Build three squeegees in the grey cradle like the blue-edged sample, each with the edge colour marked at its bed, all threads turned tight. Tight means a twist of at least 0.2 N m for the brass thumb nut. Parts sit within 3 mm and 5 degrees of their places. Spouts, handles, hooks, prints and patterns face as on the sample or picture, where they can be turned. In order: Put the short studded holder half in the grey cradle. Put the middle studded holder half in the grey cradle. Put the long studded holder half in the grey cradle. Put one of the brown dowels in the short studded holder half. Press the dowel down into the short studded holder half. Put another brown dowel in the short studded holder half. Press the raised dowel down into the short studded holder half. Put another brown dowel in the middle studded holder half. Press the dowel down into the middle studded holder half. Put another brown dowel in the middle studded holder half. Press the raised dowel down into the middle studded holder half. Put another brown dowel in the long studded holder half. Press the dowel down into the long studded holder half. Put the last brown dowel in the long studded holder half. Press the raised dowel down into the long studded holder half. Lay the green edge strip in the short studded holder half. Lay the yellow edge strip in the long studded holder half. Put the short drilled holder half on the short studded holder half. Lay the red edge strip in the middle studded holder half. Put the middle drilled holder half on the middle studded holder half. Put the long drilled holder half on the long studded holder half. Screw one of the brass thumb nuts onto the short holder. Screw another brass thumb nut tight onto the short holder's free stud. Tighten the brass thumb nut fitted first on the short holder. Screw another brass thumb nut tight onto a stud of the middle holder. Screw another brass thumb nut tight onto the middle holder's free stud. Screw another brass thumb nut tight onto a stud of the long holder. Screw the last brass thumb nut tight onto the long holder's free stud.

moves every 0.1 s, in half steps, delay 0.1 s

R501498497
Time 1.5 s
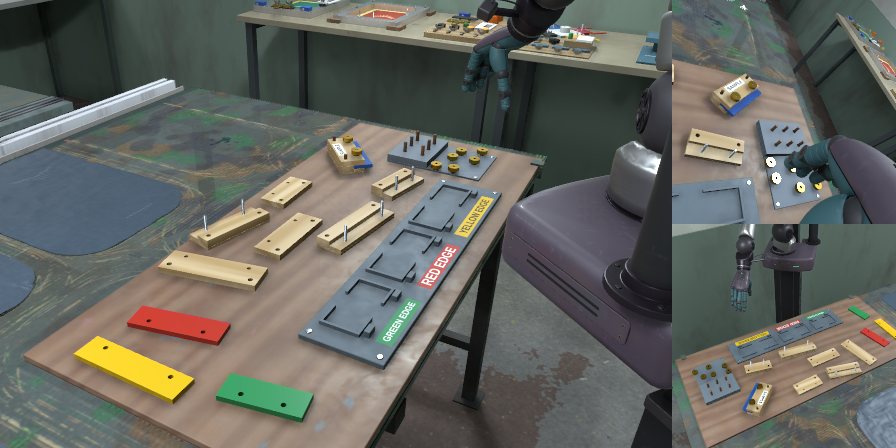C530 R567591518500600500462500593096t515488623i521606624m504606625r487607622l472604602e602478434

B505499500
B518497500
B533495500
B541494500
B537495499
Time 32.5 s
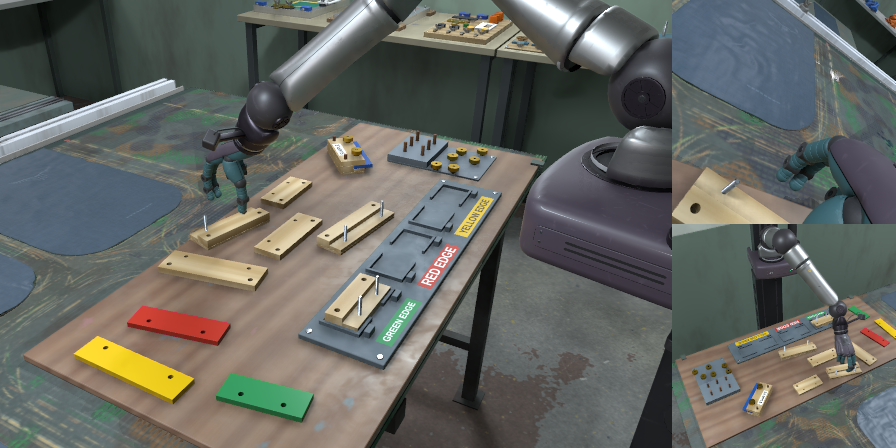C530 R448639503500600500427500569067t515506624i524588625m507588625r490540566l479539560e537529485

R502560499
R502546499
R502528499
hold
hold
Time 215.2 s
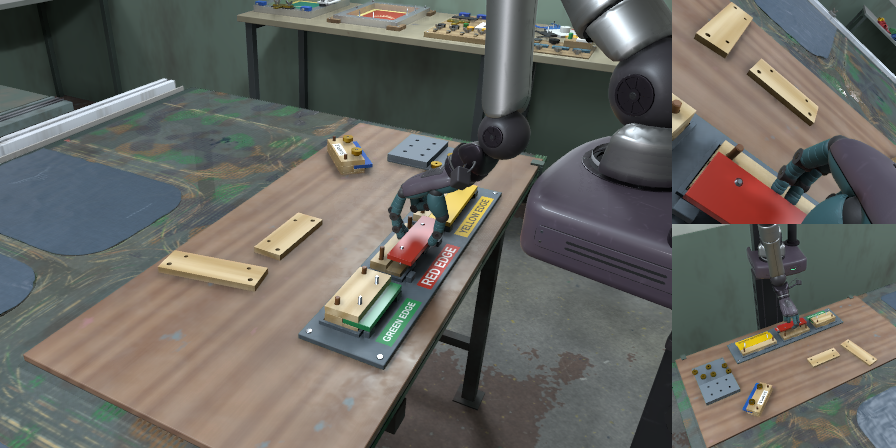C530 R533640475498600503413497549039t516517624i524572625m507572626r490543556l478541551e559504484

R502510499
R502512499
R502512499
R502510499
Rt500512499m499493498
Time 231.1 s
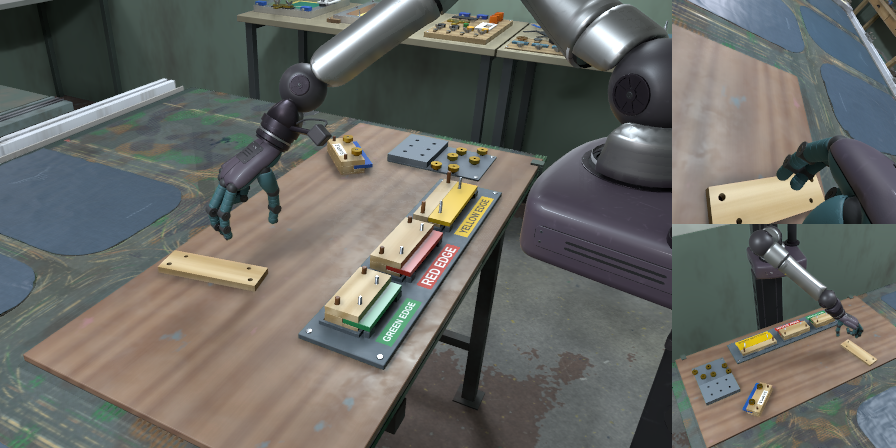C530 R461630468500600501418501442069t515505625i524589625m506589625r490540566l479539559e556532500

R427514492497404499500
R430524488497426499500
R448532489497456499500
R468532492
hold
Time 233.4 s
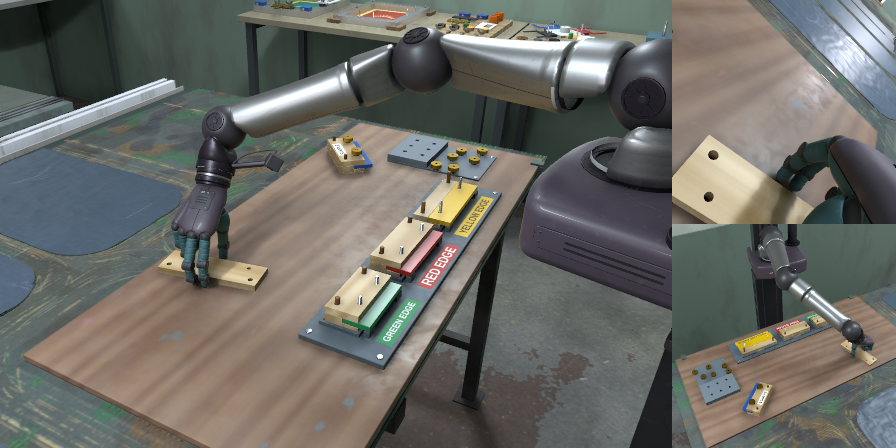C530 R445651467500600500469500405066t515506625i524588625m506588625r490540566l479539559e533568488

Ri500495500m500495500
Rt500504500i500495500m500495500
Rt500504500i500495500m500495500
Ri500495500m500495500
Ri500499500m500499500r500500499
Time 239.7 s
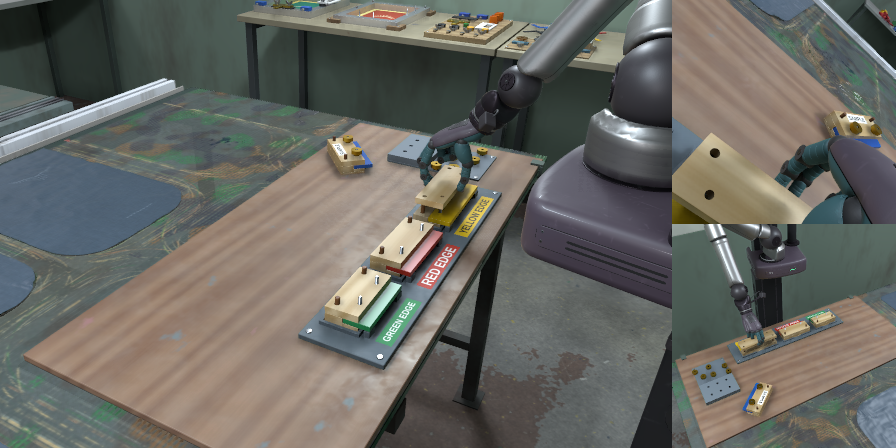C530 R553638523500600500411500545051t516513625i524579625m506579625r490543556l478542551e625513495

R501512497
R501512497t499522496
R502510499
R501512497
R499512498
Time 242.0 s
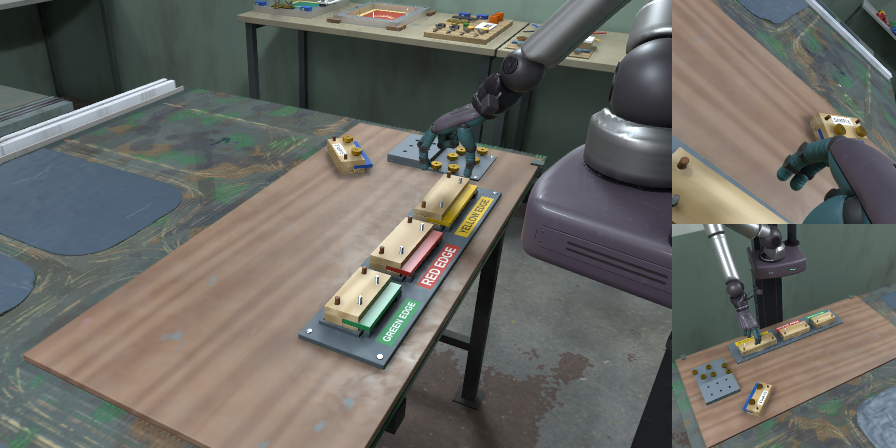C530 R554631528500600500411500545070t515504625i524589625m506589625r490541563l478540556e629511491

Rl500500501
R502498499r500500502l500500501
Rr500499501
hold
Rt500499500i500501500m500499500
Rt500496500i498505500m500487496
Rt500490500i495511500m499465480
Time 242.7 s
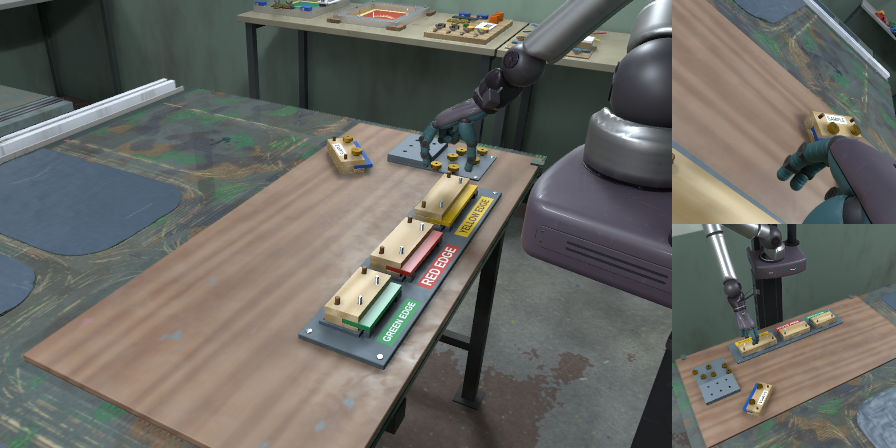C530 R555630531500600500411500545069t515505625i524589625m506589625r490540566l478540559e631512491

Rt500486499i493514499m500460462l501499501
Rt500487498i494511498m501471459
hold
Rt500497499
Rm500499494
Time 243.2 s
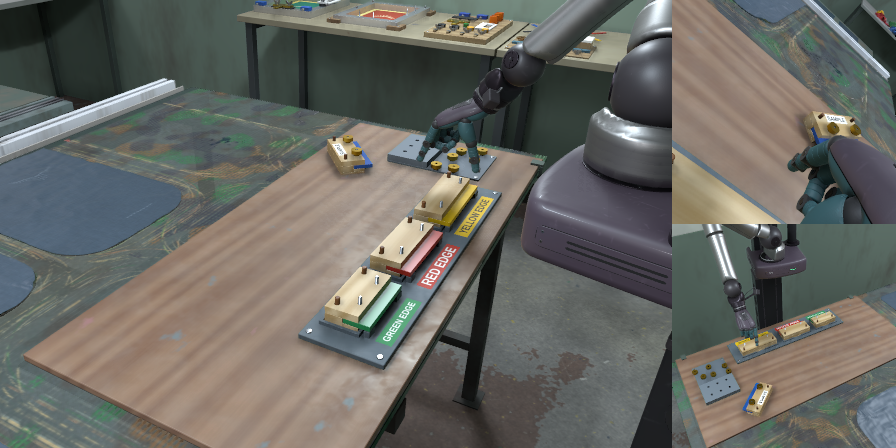C530 R555630531500600500411500545071t515489623i516606624m506544581r490540566l479539559e631512491

Rm500500495
R503500507t500517502i499488502
R507500523500496500500
R513502540500486500500t500514501i500487501
R519502555500472500500t500510500i500489500
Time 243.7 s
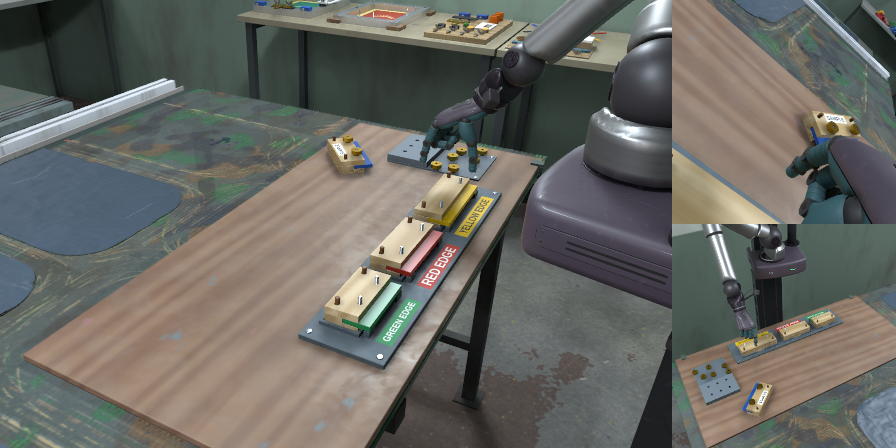C530 R555630532500600500411500545054t515500625i515596626m506543574r490540566l479539559e631512491

R523502564500462500500t500510500i500490500
R524502568501456502500t500512500i500490500
R524502568501454502500t500510500i500489500
R524502568500454500500t500509500i500489500
R524502568500454500500t500498500i500499500
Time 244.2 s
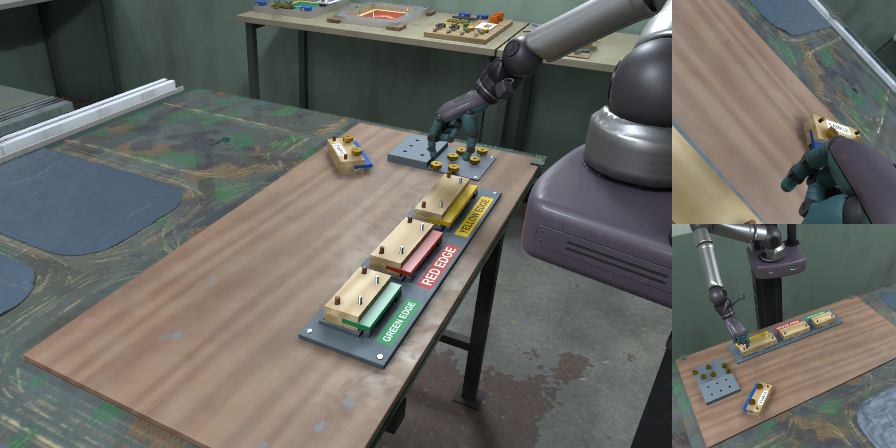C530 R559631544500600500402500522030t515516625i515580626m506543574r490540566l479539559e643531494

R524502568500454500500t501511498i502487498m500500499r500500499l500500499
R523504566500454500500t500504500i500496500m500500501r500500501l500500501
R523506566500454500500t501513497i501486497m500500499r500500499l500500499
R523518564500458500500t502525492i503475491m500500497r500500497l500501498
R522536562500468500500t499498500i499503500m500500501r500501500l501500500
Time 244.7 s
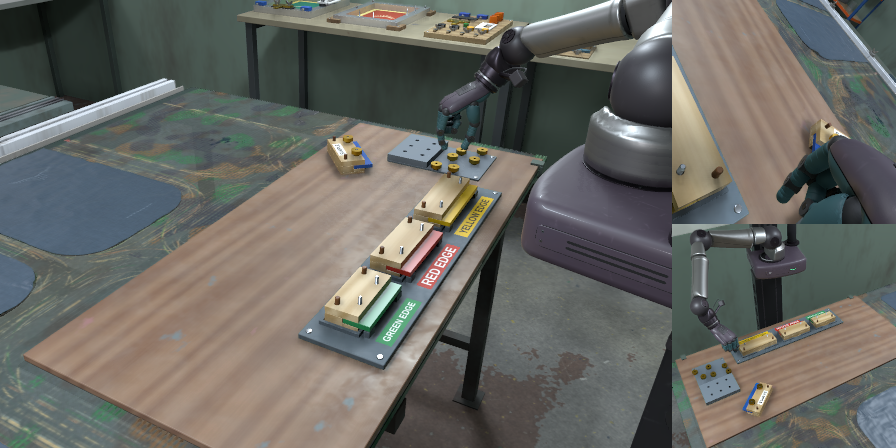C530 R564632559500600500401500490015t515526624i516567625m506543574r490540566l479539560e641546500

R519548551500478500500i498512503m500500502r500500501l500500501
R512550534
R507538517
R502524506
R502510499
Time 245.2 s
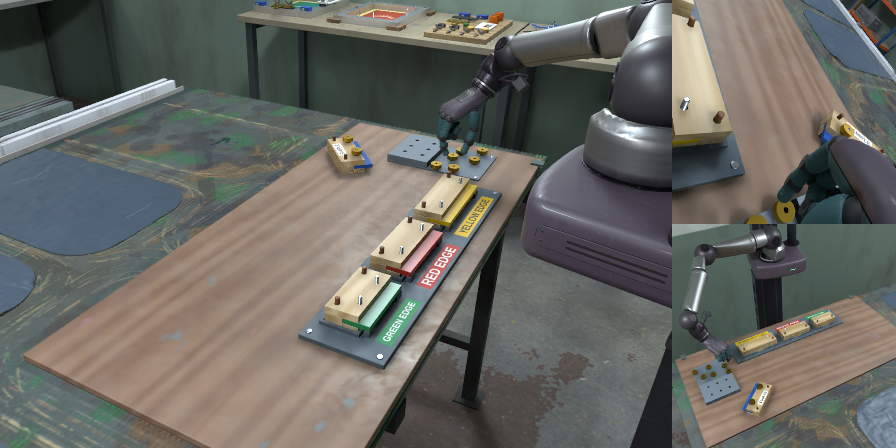C530 R567640569499600500403499475017t514524624i515570625m506543575r490540566l478539559e632558506

hold
hold
hold
R499508498
R499520498500498500500
R498532496
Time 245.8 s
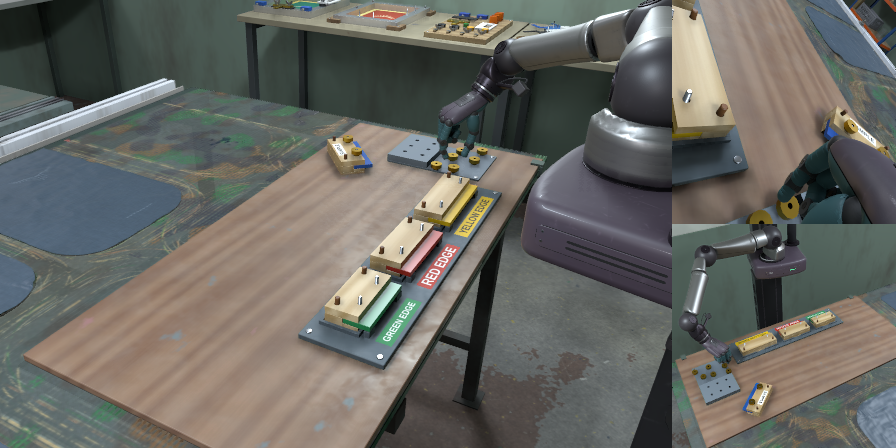C530 R567641569500600500403500475018t514524624i515570625m506543575r490540566l478539559e631559506

R500536496
R501532497500498500500
R501526497
hold
hold
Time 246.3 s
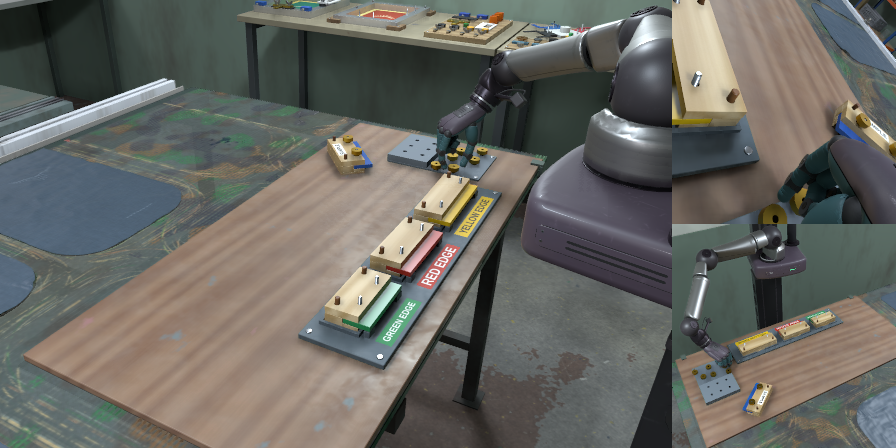C530 R567648569500600500404500473018t514524624i515570625m506543575r490540566l478539559e629563507

R501502497
hold
hold
hold
Rt501505500i500495500
hold
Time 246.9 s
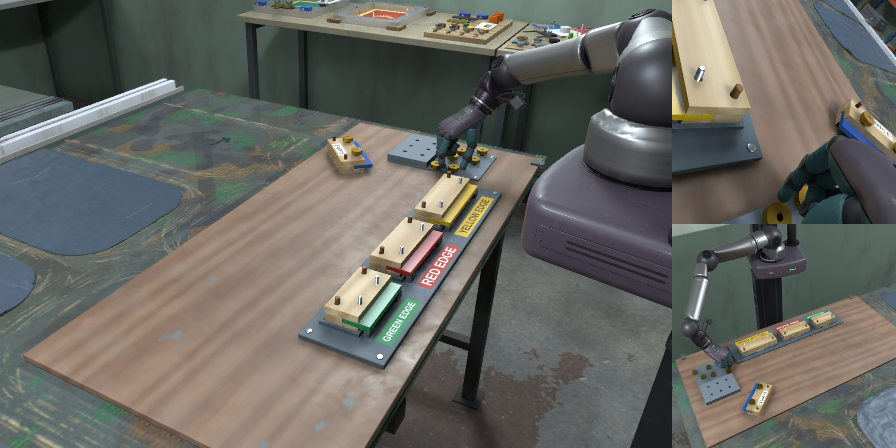C530 R567649569500600500404500473018t514524624i515570625m506543575r490540566l478539559e629564507

Ri500495500
Rt500503500i500495500
Rt500503500i500495500
Rt500502500i500497499
Rt501508498i502492497m500500498r500500498l501500499
Rt501515495i502486495m500500497r500500497l501500497
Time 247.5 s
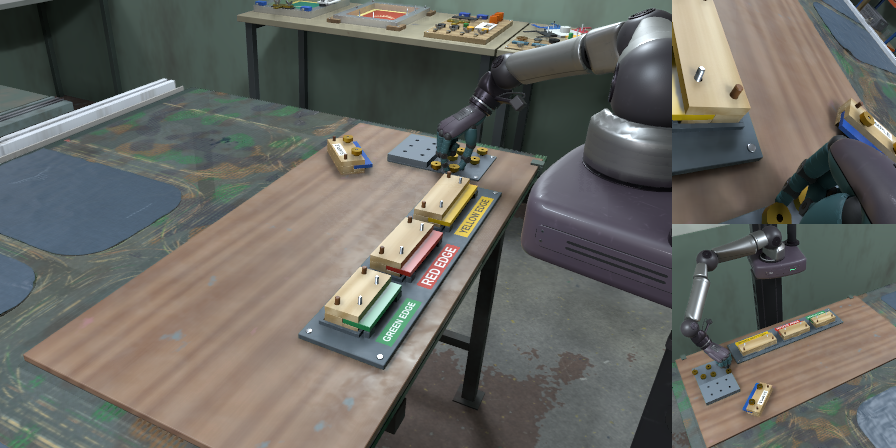C530 R567649569500600500404500473011t515528625i515564626m506543575r490540566l478539559e629564507

R499486498t501517495i502485495m500500497e504500498
R499466498t501517495i502484495m500500497r500500497l501500497
R497436493m500500497r500500497
R494404481t502516495m500500497l500500498
R481398454500492500500m500500497r500500497l500500498
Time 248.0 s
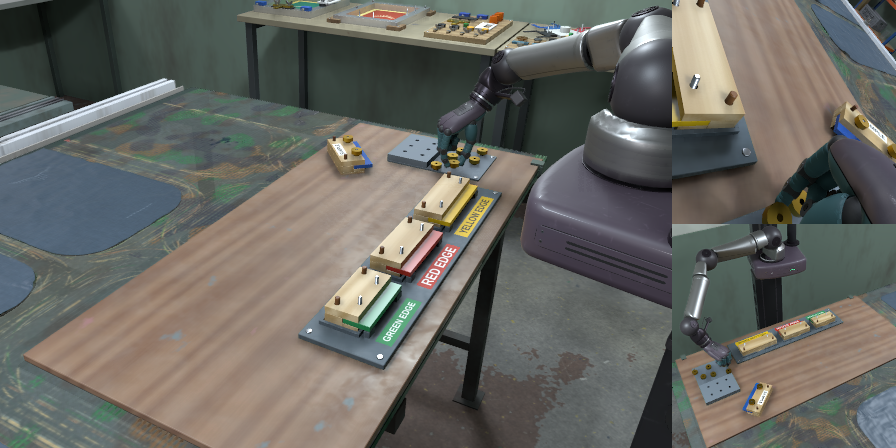C530 R567645569500600500404500473009t515529624i515563625m507544570r490540562l479539556e630562507

R464416420500480500500
R451448388500460500500m500500497r500501497l500501498e522452484
R441474371500438500500e501474497
R440488362500420500500m500500497l500501498e485488506
R438496361499406498500m500500497r499501499e464496517
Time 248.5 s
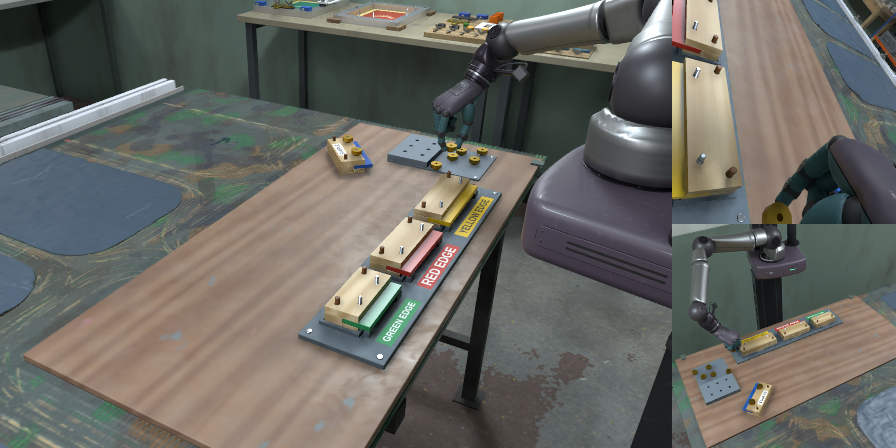C530 R560631553500600500410500457009t515530624i515563625m507544566r491540558l479540553e635549504

R438498361500400500500e451494523
R438498361500398500500e438496528
R439498359500398500500m500501499r500501499l500501499
R439498359499398498500
R439498359499398498500
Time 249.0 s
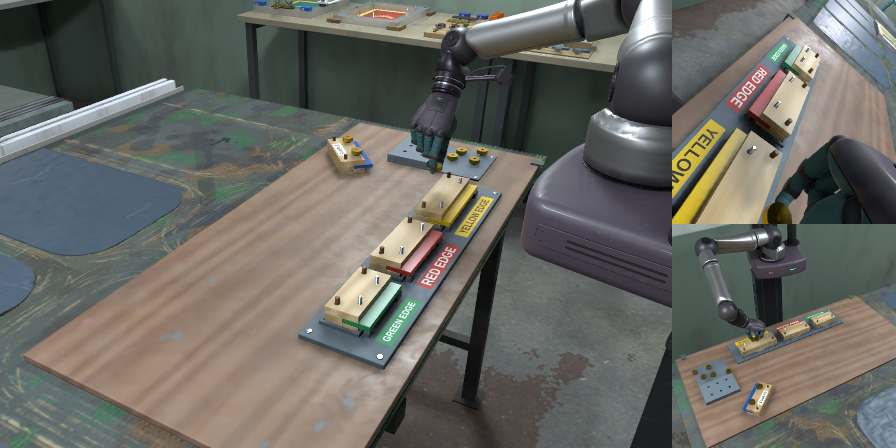C530 R548631526500600501457501410009t515530624i515563625m507544563r490541557l478541551e626548508

R439498361499398498500e401498527
R439498361497398499500
R439498361498398501500
R439498359498398501500
R437498360500398500500e353504505
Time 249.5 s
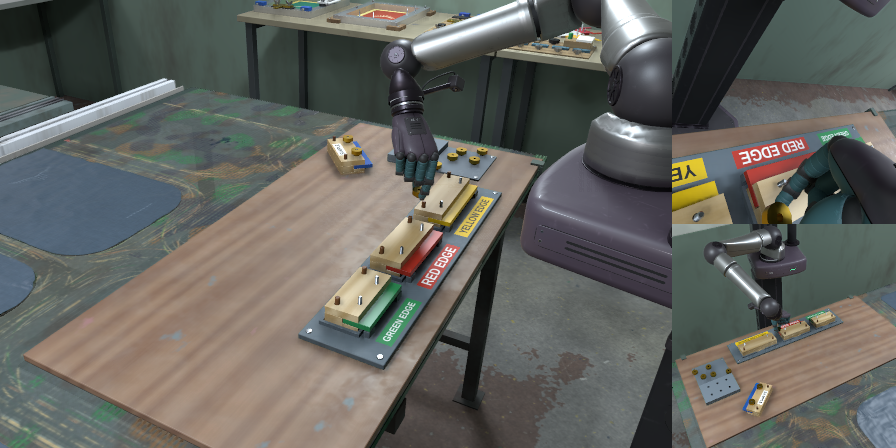C530 R536630498500600500526500403009t515530624i515563625m507545562r490542556l478542551e606547512

R438500361500400500500
R439500361500400500500
R439500361500400500500
R439498361500398500500e324508452
R439498361500400500500e324514437
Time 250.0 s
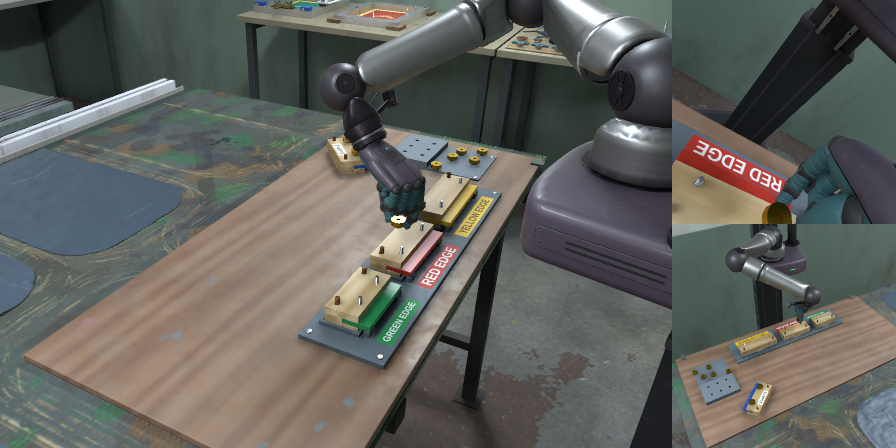C530 R524631470500600500583500443009t515530624i515563625m507545562r490542556l478542551e575547511

R439498361500406500500e331514423
R441498364500420500500e345518415
R444500372500438500500
R454500389500458500500
R466502414500476500500
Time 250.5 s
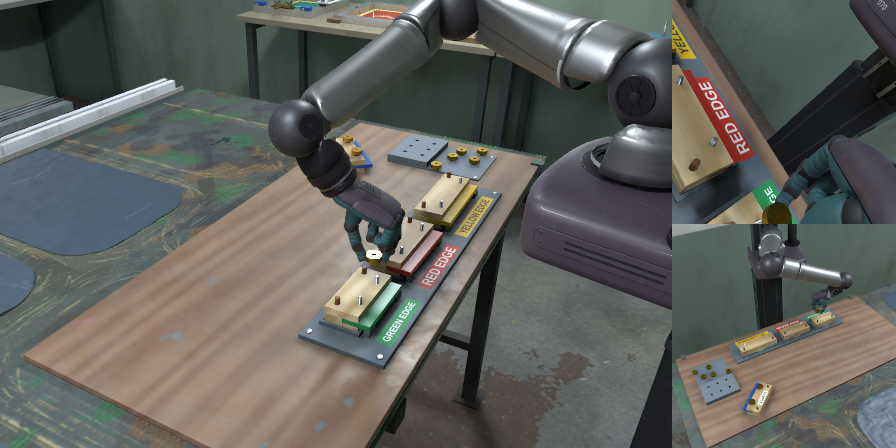C530 R511631443500600500600500502009t515530624i515563625m507545562r490542556l478542551e543549496

R479502444
hold
R497500488
hold
hold
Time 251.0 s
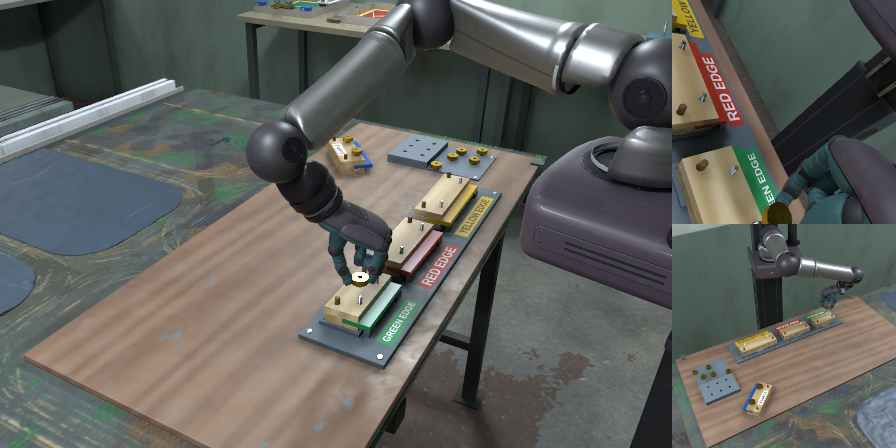C530 R507631431500600501599500512009t515530624i515563625m507545562r490542556l478542551e532551487

hold
hold
hold
R503498503
hold
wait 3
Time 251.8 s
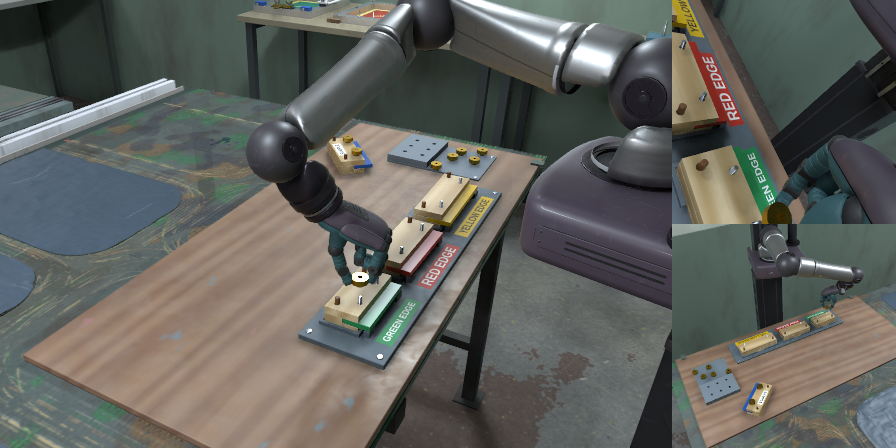C530 R507631431500600500599500512009t515530624i515563625m507545562r490542556l478542551e532551487

R505510502
R507522501
R507528501e498524501
R504522500
R502514499
hold
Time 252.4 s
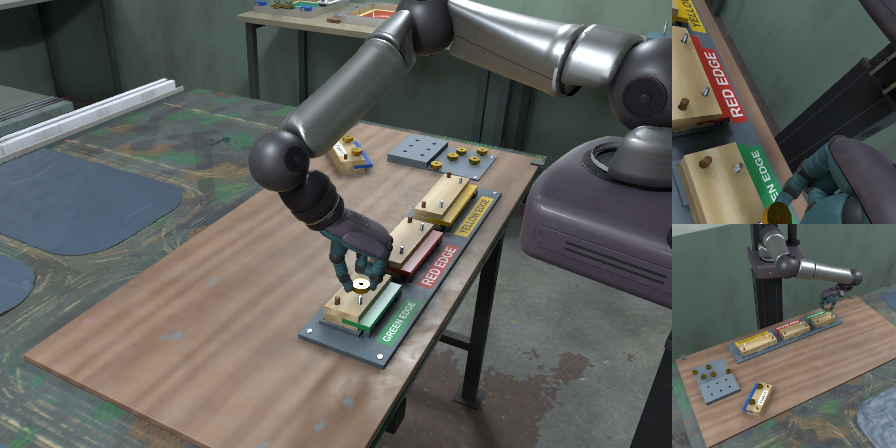C530 R507635431500600500599500512009t515530624i515563625m507545562r490542556l478542551e532553487

hold
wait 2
R504500500
R504506500
R504510500
R503512501
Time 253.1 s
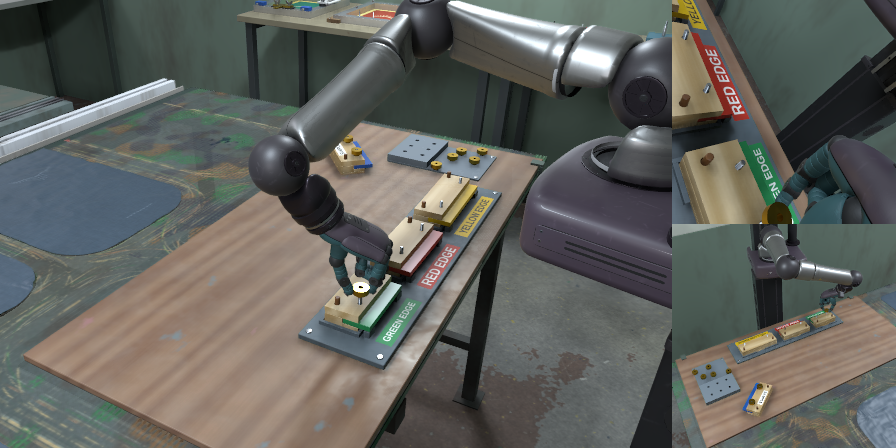C530 R507636431500600500599500512009t515530624i515563625m507545562r490542556l478542551e532554487

R502512499
R502512499
R502510499
R503506501
hold
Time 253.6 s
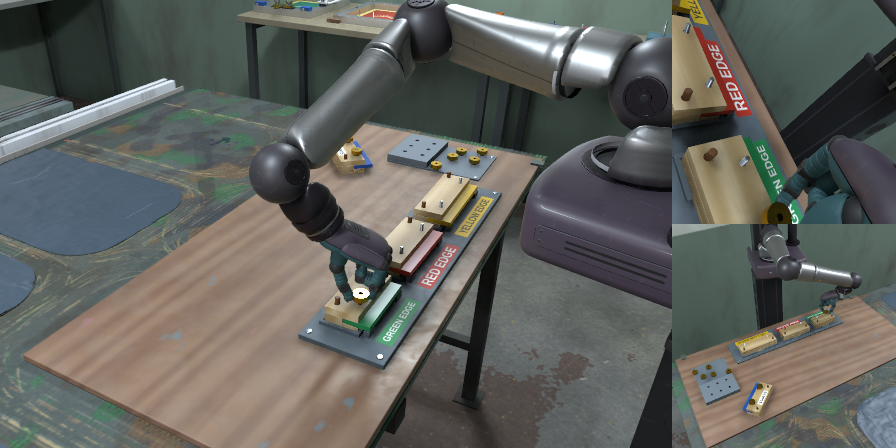C530 R507639431500600500599500512009t515530624i515563625m507545562r490542556l478542551e532555487

hold
R503500501500522500500t502517495r500501500
R503500501498562501500e536514535
R503502501498602501500
R503502501498626501500e583520569
R503500501500636500500
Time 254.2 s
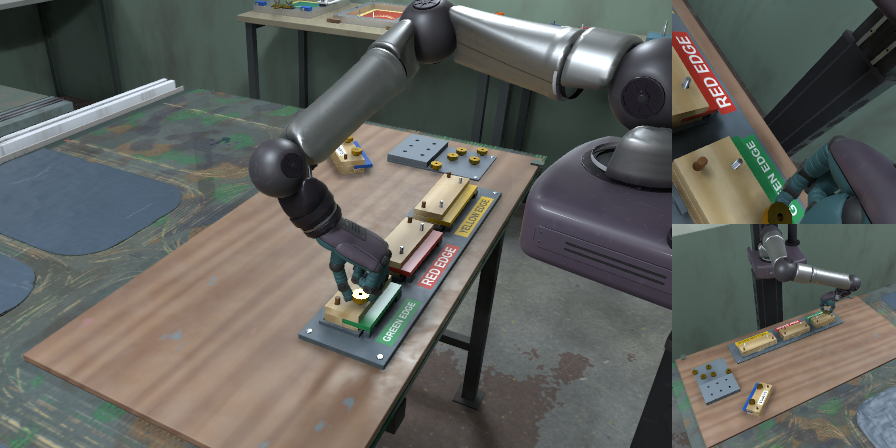C530 R507639431500600500599500487009t515530624i515563625m507545562r490543556l478542551e536557491

R503500501500640500500e609512574
R501500502500642500500
R501502502498642501500
R501502502498642501500e619476552
R501500502498640501500
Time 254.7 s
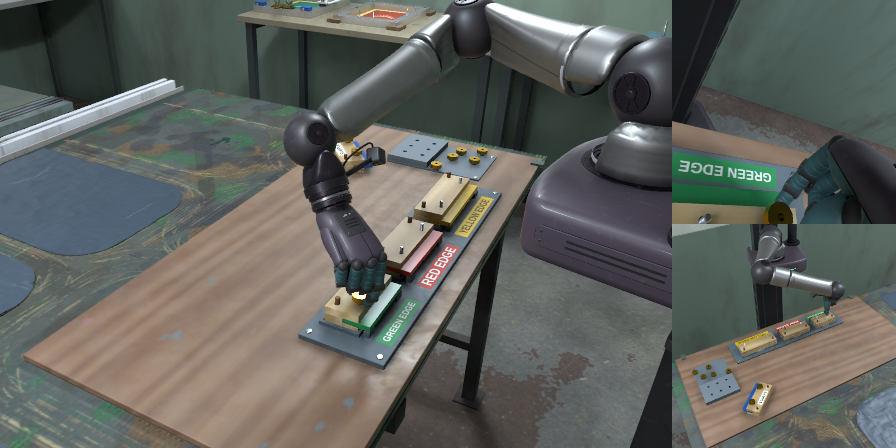C530 R507639431500600501548501412009t514530624i515563625m507545562r490543556l478542551e555557505

R501500502498628501500e586438525
R501500502498604501500
R501500502496584502500
R501500502498570501500
R503502501501564502500
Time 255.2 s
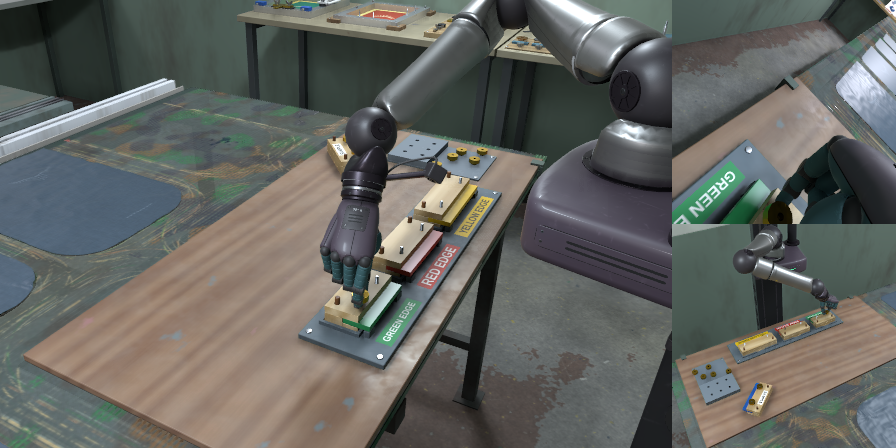C530 R507639431501600501469501405009t515530624i515563625m507545562r490543556l478542551e570546509

R504504498501562502500
R505504496500560500500
R504500498498558501500e371326331
R500498500500490500500e520532522
Re566592579
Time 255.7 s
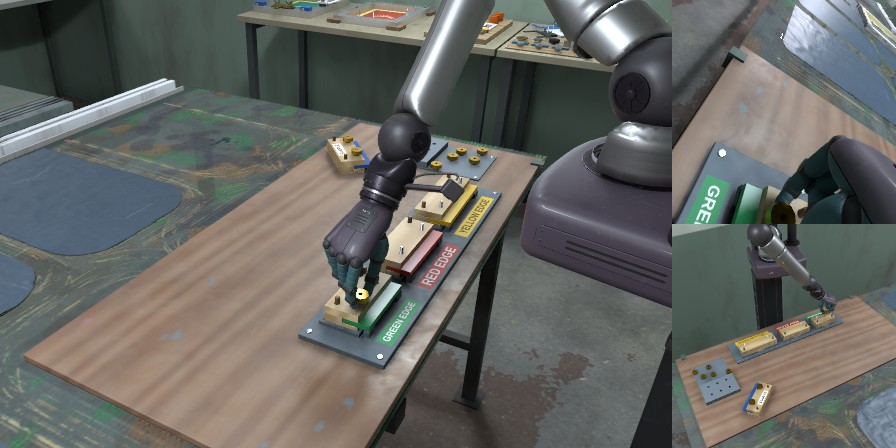C530 R507640431501600500433501426009t513530624i515563625m507545562r490543556l478542551e556516492

hold
Rt505519494
hold
hold
R500498500501506502500
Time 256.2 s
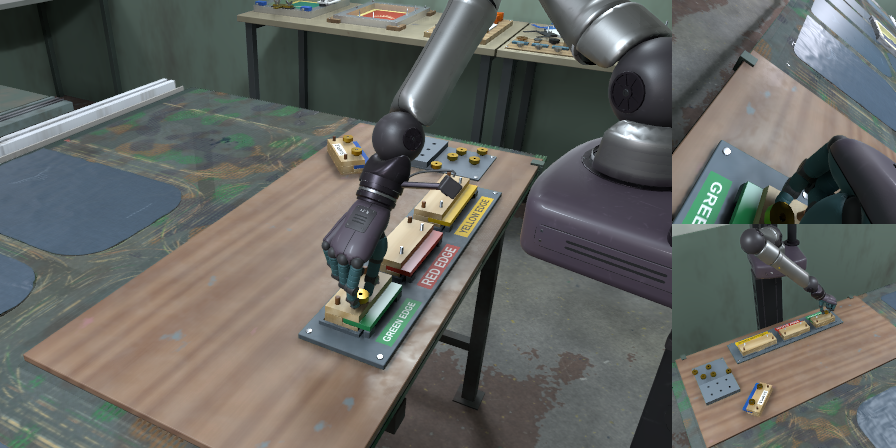C530 R507640431501600501442501419009t516530624i515563625m507545562r490543556l478542551e564527502

R503500497500522500500
R505500496500540500500e400374371
R503498497500558500500e384368336
R500496500501572502500
R497496503503582503500
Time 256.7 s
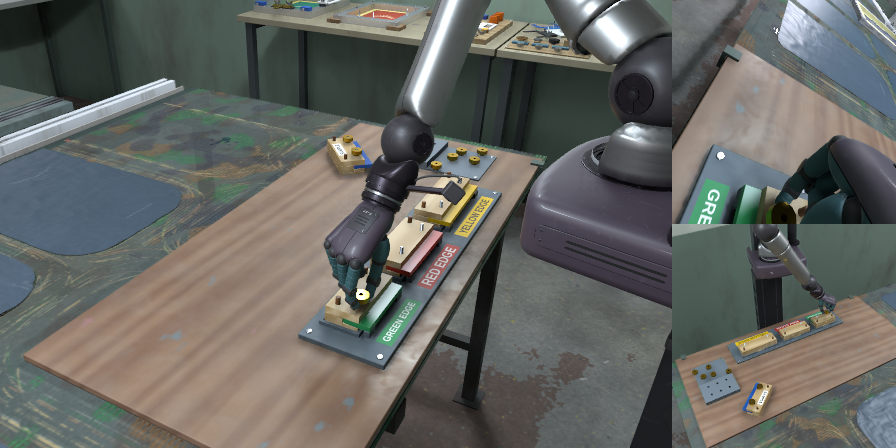C530 R508640430501600500429501429009t514529624i515563625m507545562r490543556l478542551e553512487

R498498505503586503500
R498498505505594502500
R500498504503604501500
R502498506504614500500
R504498505504620500500
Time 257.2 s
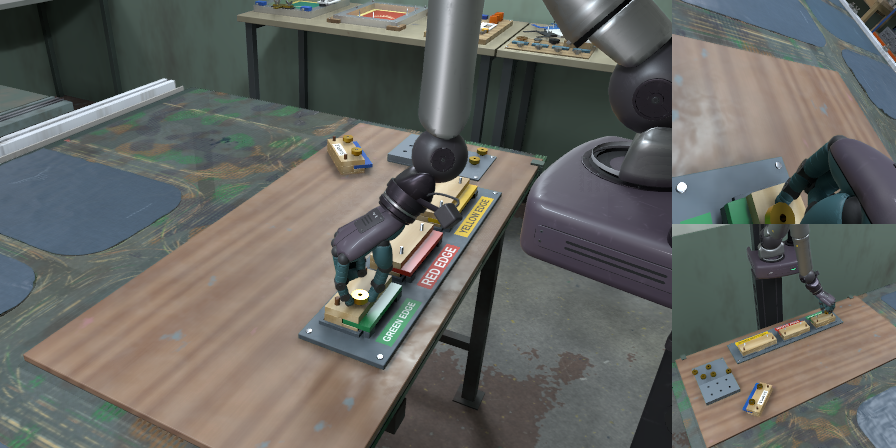C530 R507640430501600499402500482009t515529624i515563625m507545562r490543556l478542551e537502459

R504498505504624500500e458502379
R507498501503626501500
R507500501503628501500
R507500501502632499500
R507500497500636500500e480518458
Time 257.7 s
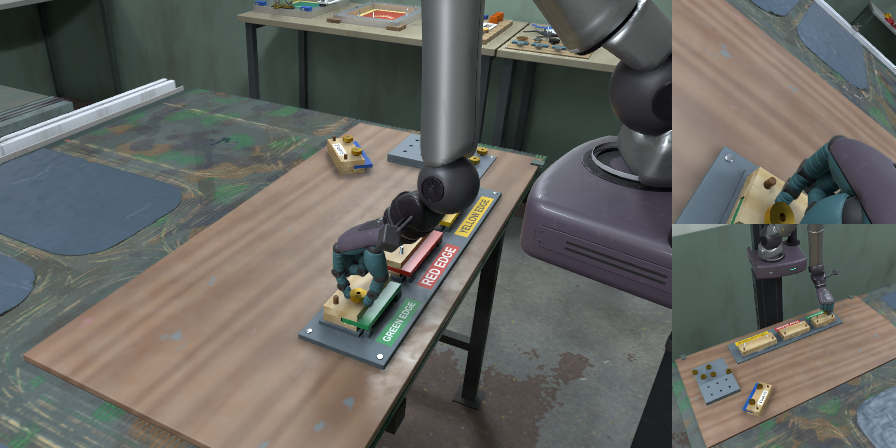C530 R506639431499600500421499561009t516529624i515563625m507545562r490543556l478542551e529502436

R507500497500640500500
R507502495500640500500
R508502494499642498500
R507502495499642498500
R507500495497642499500
